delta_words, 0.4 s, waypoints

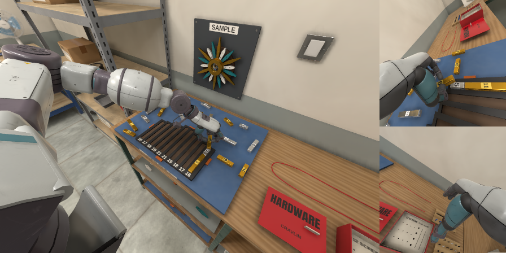R 607 300 11, 0 100 0, 63 0 78, 119, tips 21 -14 152, 30 130 154, 6 130 155. L 97 546 456, 12 99 0, -98 12 13, 4, tips 24 -40 134, 27 -75 135, 9 -55 79. Base. Head 39 44. Camera 620, 0 70 71, 100 0 0

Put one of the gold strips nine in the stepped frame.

R right 0 tipaway 0 L left 75 down 6 near 65 tipnear 1 cw 20 close 4t501495498i501505498m500500500 B500500500
